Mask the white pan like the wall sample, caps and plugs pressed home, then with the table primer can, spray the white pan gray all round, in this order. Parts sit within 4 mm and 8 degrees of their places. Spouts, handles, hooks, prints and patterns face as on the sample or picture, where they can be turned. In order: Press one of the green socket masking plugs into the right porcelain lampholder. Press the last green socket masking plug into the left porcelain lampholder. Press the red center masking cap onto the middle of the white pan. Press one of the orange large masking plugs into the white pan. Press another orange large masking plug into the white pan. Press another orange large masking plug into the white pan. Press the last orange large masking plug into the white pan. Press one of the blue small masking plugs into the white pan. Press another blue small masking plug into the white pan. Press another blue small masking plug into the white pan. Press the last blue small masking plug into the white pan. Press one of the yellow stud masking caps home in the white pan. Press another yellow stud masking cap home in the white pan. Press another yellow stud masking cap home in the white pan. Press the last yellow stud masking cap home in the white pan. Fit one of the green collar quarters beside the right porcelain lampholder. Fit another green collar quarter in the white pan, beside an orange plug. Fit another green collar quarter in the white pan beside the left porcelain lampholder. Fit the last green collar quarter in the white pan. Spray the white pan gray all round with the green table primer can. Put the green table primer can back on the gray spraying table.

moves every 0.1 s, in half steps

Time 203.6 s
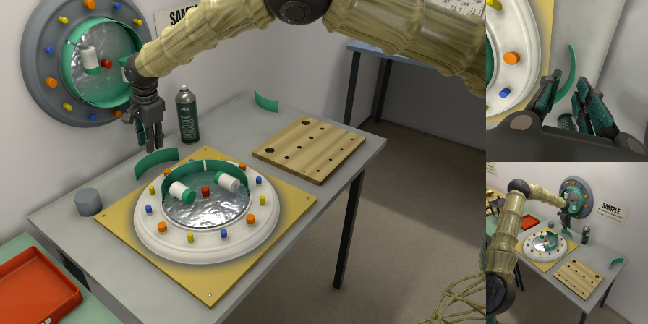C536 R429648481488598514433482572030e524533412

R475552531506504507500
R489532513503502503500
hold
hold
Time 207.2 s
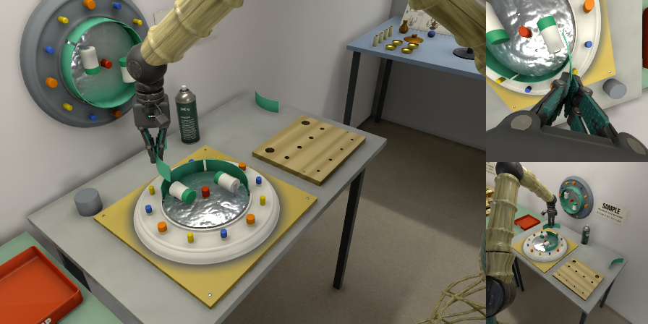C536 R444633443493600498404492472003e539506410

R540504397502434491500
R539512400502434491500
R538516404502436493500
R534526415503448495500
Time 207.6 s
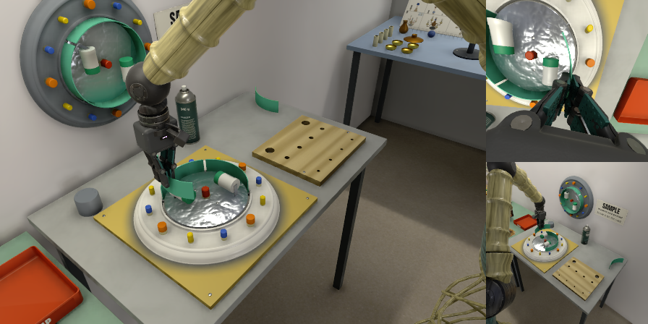C536 R452635424498600499424498435003e543501404

R528530431503464495500
R515520461501482498500
R505506486
hold
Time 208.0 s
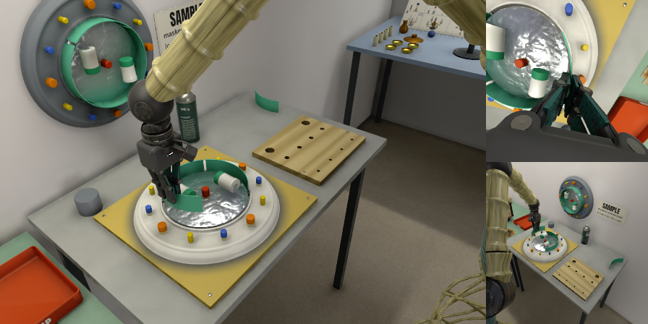C536 R455639415500600500437500423003e543501400

hold
hold
hold
R500510500
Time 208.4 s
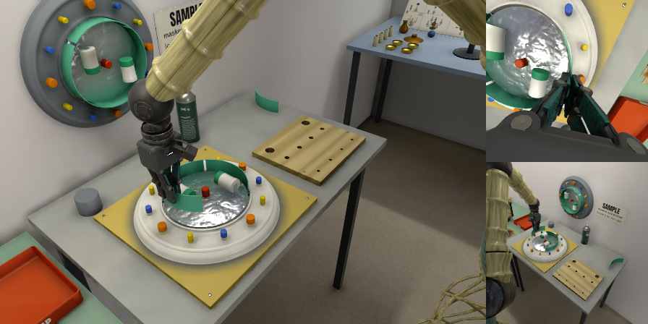C536 R455639415500600500436500423003e543501400

R500524500
R498538499
R500544498
R502540500
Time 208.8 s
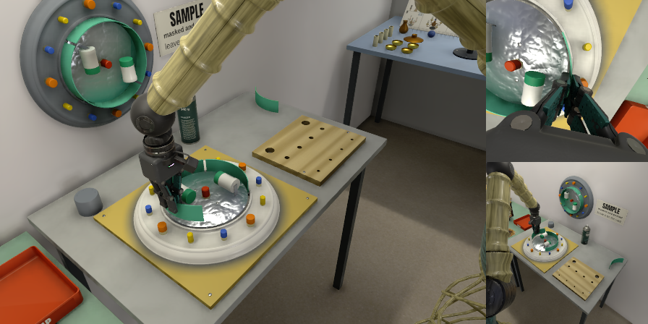C536 R455648414500600500436500423003e540505400

R500530500
R500524500
R500520500
R500518500
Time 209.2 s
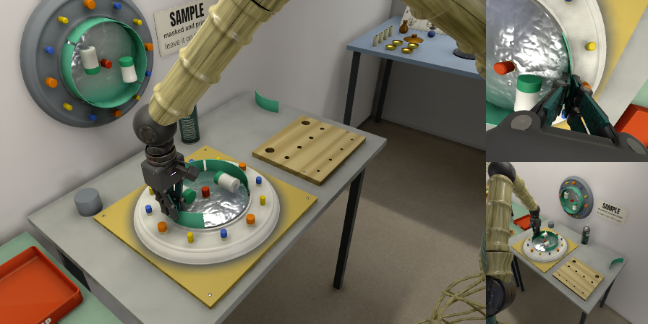C536 R455653415500600500436500423003e538508401

R502516500
R502510500
hold
hold
R500500500500500500500
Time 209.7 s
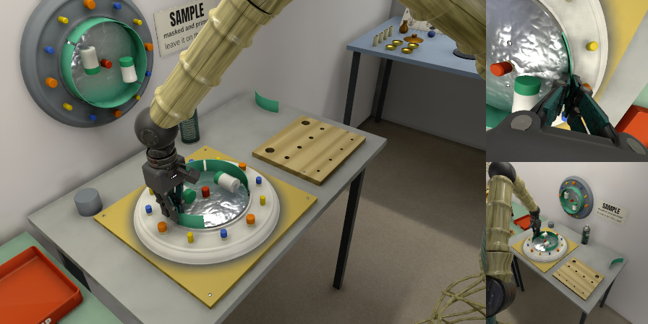C536 R455654415499600500436500423003e537509401

hold
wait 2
R500500500500500500512
hold
hold
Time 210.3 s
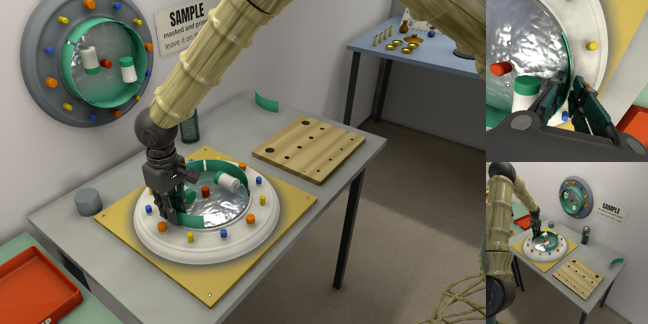C536 R455654415499600500436500423018e537509401

hold
hold
hold
R500476498500500498500
R502450501
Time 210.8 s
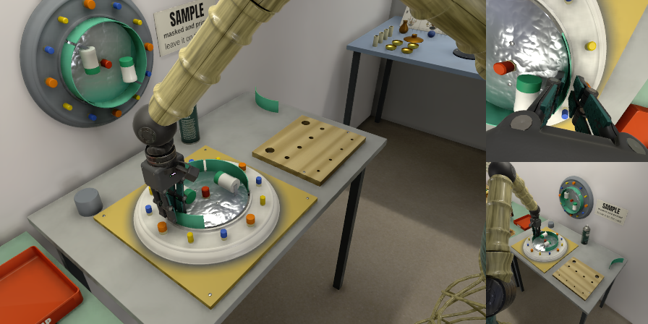C536 R455651415500600500436500423018e538508401

R510430522
R518426549500502500512
R527434574498506500500
R531448589498506500500
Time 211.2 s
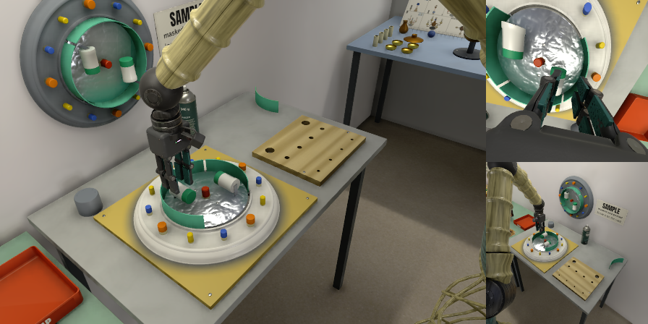C536 R459636427499600500434499425030e545498406

R534468597500506498500
R537482600501506498500
R538494602502506500500
R536496604500506500500
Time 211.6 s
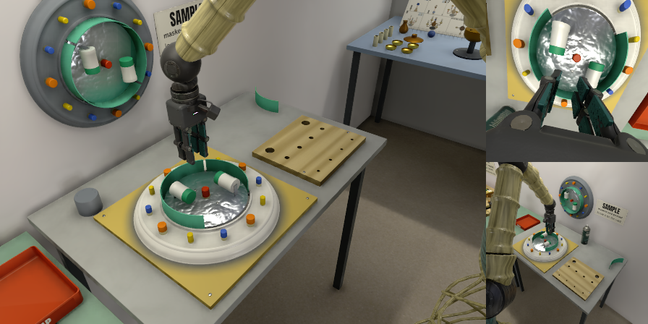C536 R467633449500600500431500428030e549493419

R538498604500506500500
R538500604500506500500
R536500604502506500500
R536500602502506500500
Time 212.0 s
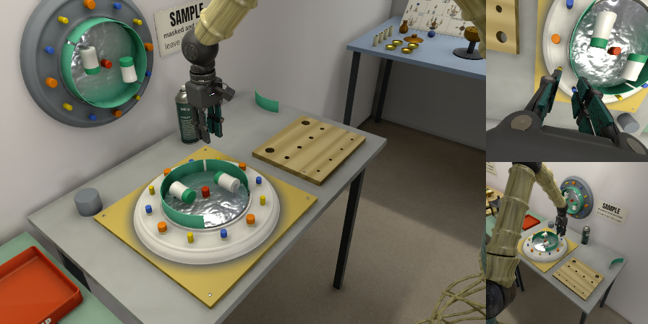C536 R475633472500600500428500431030e553491434

R538500604502506500500
R538500604500506500500
R538498604500506500500
R536498604500506500500
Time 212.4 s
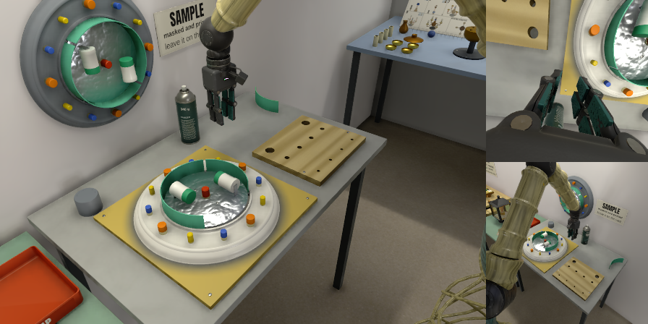C536 R484633495500600499425499434030e557491448

R536500604502506500500
R536500602502506500500
R538500602502506500500
R538498604500506500500
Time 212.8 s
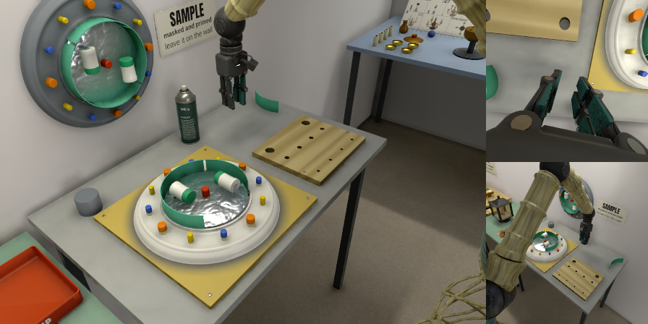C536 R492633518500600500422500438030e561494462

R538500604500506500500
R536500604502506500500
R538500602502506500500
R536498602500506500500
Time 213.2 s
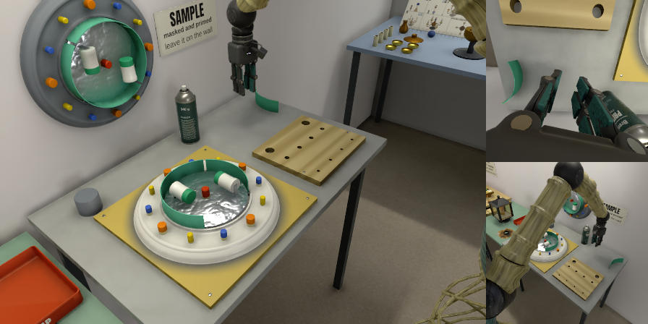C536 R500633541500600500419500441030e566498475

R538500604500506500500
R538506602502506500500
R535520600502506500500
R532534595502506500500
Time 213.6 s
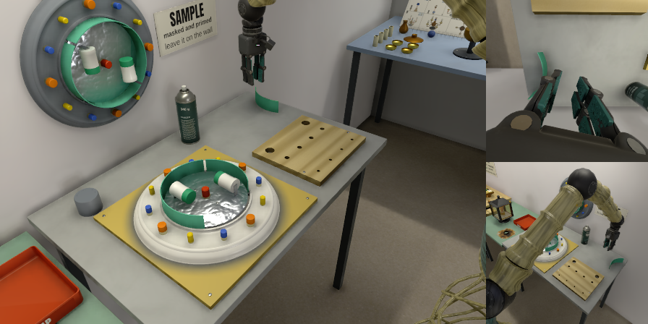C536 R508636563500600499417500445030e571505489

R532556587502506501500
R526572572500506502500
R521576552
R513568534502502500500
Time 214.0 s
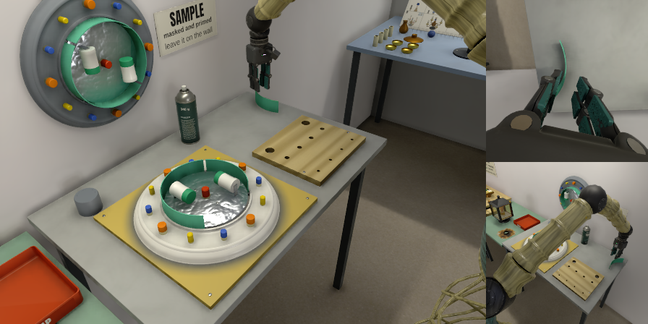C536 R513651578500600499415500448030e571519501

R506540515
hold
R500494494
hold
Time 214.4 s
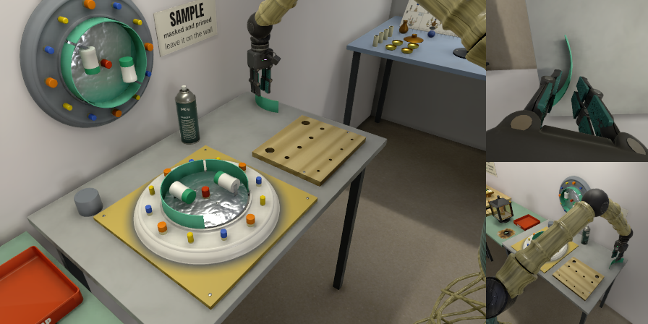C536 R514655580500600500414500448030e570522502

hold
R499498496
R500506498
R501520498
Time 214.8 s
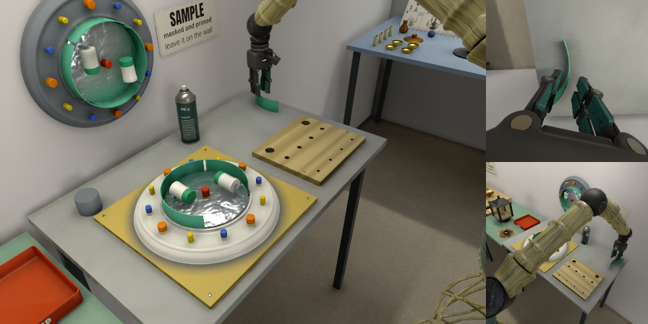C536 R513655578500600500415500448030e570522502

R502532500
R501538504
R500532502
R500518498
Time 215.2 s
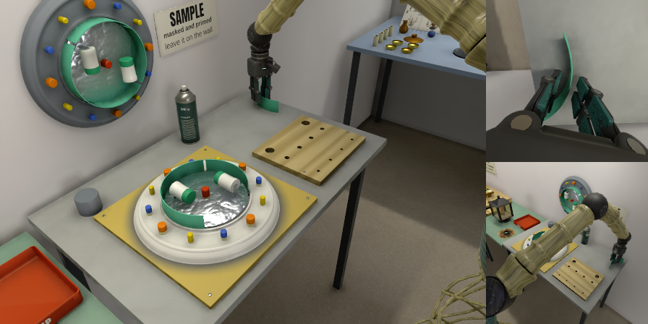C536 R514663579500600500414500448030e569527504

R499504494
hold
hold
hold
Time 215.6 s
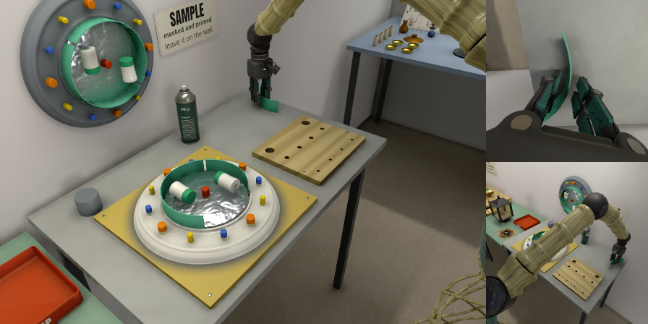C536 R513663579500600500415500448030e568527504

R501498498500500500470
hold
R500502502
hold
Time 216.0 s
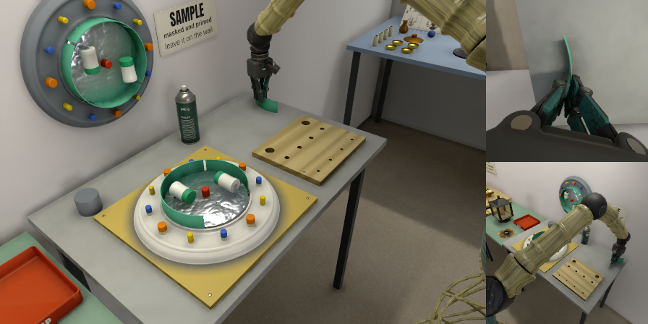C536 R513662578500600500415500448003e568528505

hold
hold
hold
hold
R501488498
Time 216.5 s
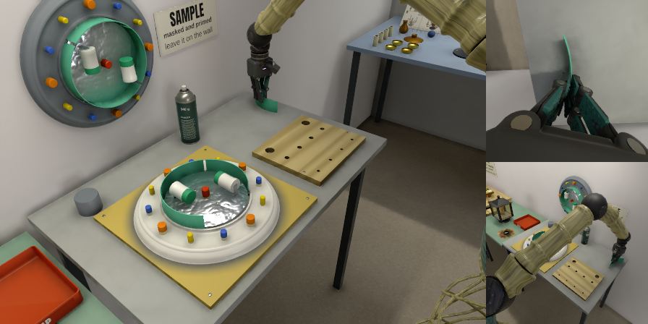C536 R513662579500600500415500448003e569528505

R501470496
R499440486500494500500
R497414472500486500500
R495402456500476500500
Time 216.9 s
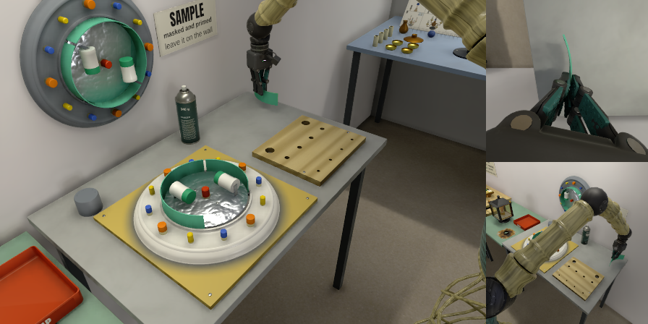C536 R513654577500600500416500445003e571519501

R493404438500468500500
R490420418500464500500
R488436404500462498500
R488462396500462498500
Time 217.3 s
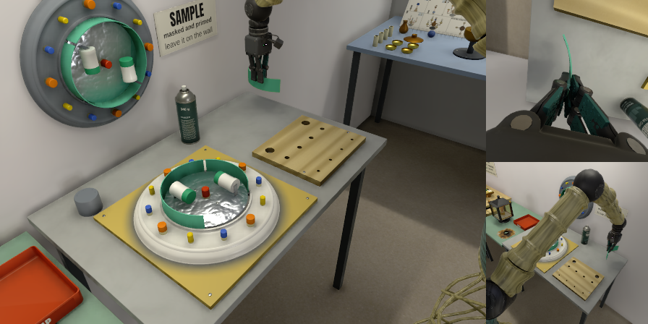C536 R511634560500600500434500425003e577502491

R485482392500462500500
R487496392498464500500
R488502394498464499500
R487500390498462499500
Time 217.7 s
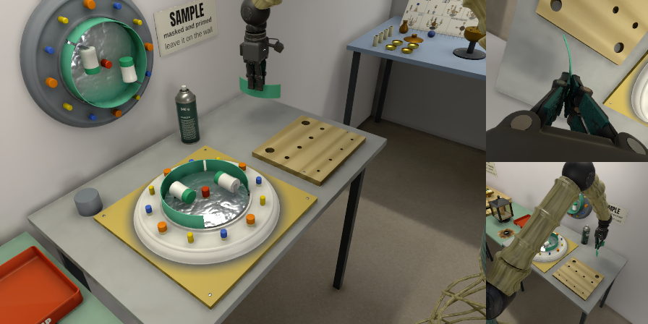C536 R508632537500600500457500410003e578493483

R485496382500462500500
R487496384500464500500
R486498388498464500500
R487500392498464500500
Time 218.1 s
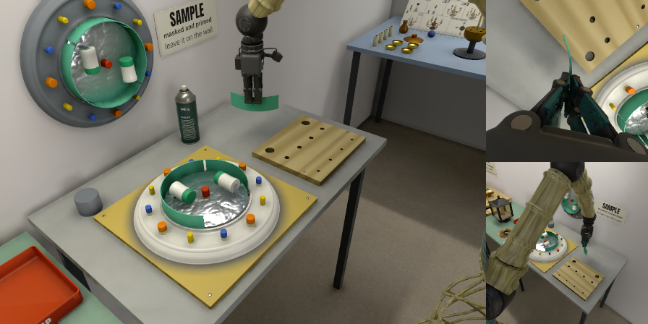C536 R505632512500600501484501401003e578487473

R487500390498464500500
R486498388498464500500
R486496388498462500500
R487498390500462500500
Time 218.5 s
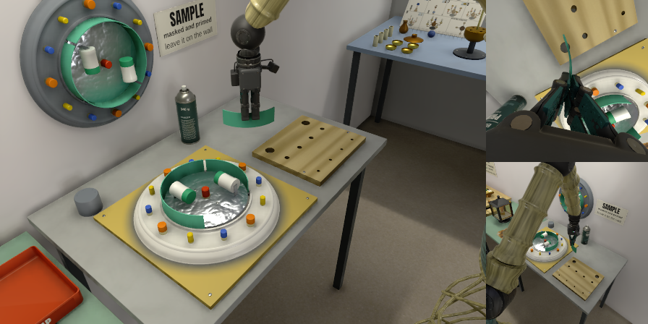C536 R502632488500600501512501401003e576483465

R487500390500464498500
R486500388498464499500
R486498388498464500500
R487498390498464500500
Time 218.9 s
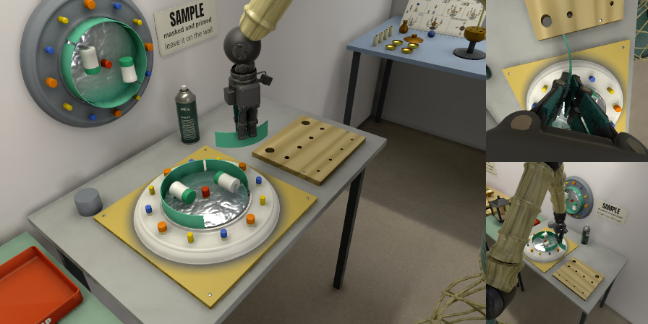C536 R499632464500600501539501408003e573480455

R485498390498464500500
R485500390498464500500
R487504390498464500500
R487510390498462500500
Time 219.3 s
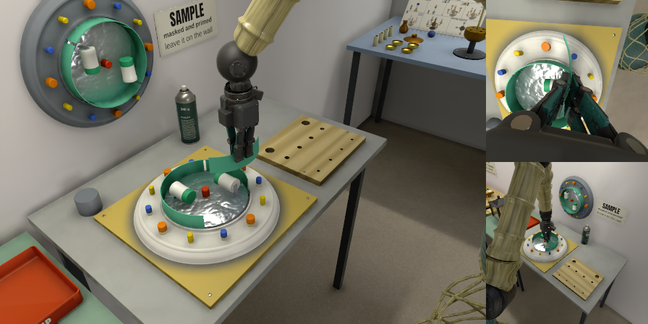C536 R496632440500600501562500422003e570480445

R488516394498464500500
R490526410500472500500
R490528428500482500500
R494520458498492500500
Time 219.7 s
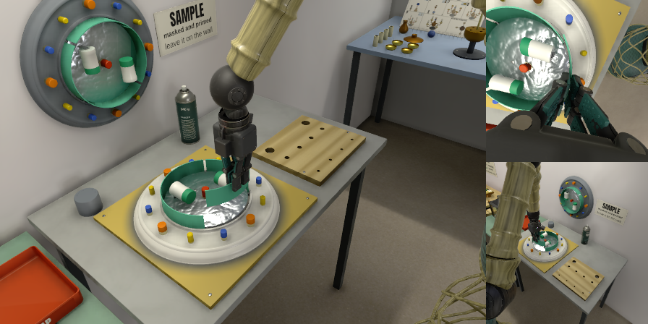C536 R494637420500600501577500437003e563483436

hold
hold
hold
hold
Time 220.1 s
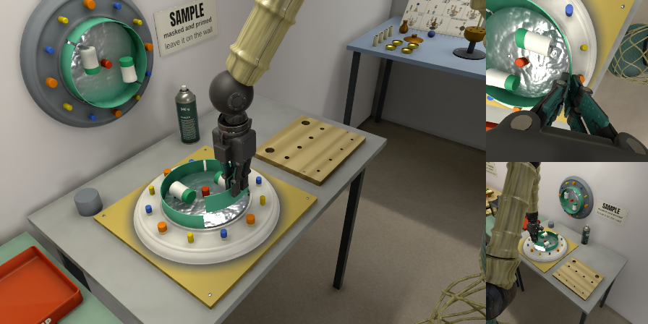C536 R494638419500600500578500437003e562483436

hold
R500508502
R500520502
R500534500
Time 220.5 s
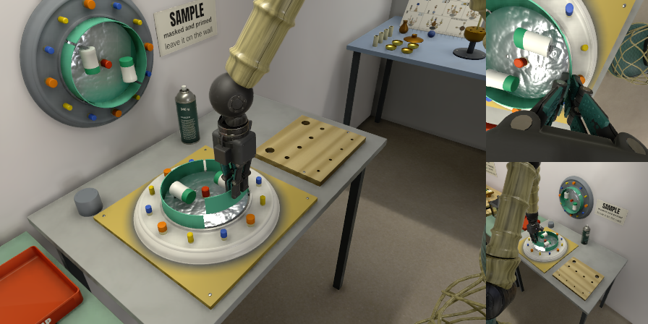C536 R494640419500600500578500437003e560484436

R500544500
R500540500
R500530500
R500522500
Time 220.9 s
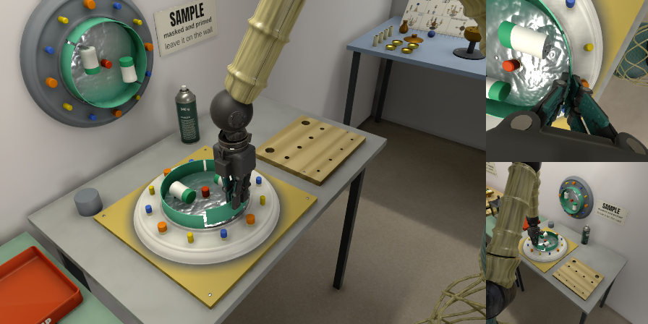C536 R493649419500600500578500437003e555489435

R502522500
R502520500
R500516500
R500510500
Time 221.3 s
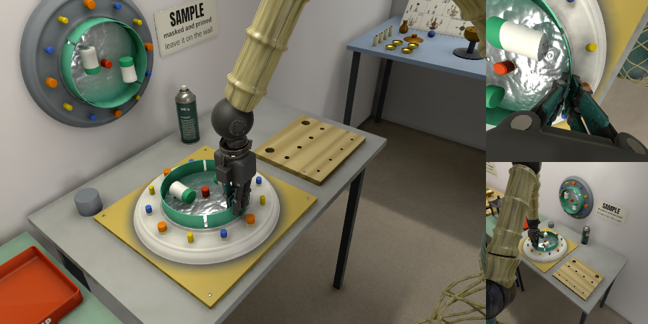C536 R493653419500600500578500437003e553491434

hold
hold
R500502498
R500500498500500500512
